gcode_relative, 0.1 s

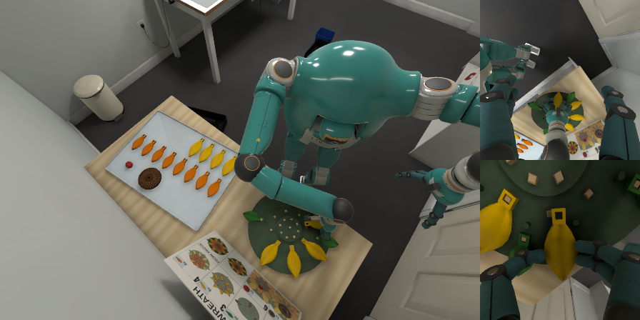R 434 30 805, -1 2 -100, -95 -30 1, 40, tips 0 -28 129, 12 28 130, -12 29 130. L 359 223 1059, 0 1 -100, 93 36 0, 126, tips 0 75 145, 12 -74 147, -12 -74 147. Base. Camera 640 -198 1711, -40 -14 -90, -24 97 -5

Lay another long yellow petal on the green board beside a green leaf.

T1 G91 G1 X2.5 Y0.0 Z-0.9 A0.7 B0.4 C-0.2 S24.7
